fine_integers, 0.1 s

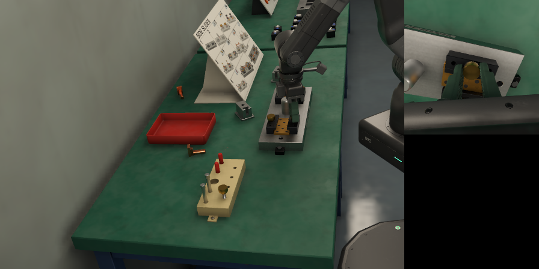R 352 -187 72, 0 0 -100, 34 94 0, 24. Base. Camera 1015 976 830, -26 -82 -51, -91 38 -15
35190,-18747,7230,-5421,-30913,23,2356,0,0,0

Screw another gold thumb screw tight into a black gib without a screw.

35200,-18721,7191,-12985,-28563,2,49,1,5,2
